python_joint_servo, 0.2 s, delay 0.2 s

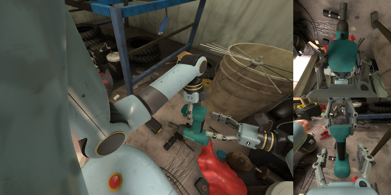R joints 44 -8 52 58 -91 69, 489 46 271, -25 89 -37, 97 26 -3, 83. L joints 21 -8 105 13 -96 -74, 466 119 282, 6 -36 -93, 97 25 -3, 65. Torso joints 21. Head 52 50. Camera 150 61 684, 40 51 -76, 78 -62 0
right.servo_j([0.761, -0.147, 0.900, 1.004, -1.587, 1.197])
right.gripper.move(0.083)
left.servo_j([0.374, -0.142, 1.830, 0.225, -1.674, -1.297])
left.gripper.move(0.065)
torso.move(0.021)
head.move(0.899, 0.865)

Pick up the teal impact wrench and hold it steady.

right.servo_j([0.758, -0.166, 0.877, 0.989, -1.564, 1.181])
left.servo_j([0.373, -0.132, 1.840, 0.248, -1.678, -1.291])
left.gripper.move(0.055)
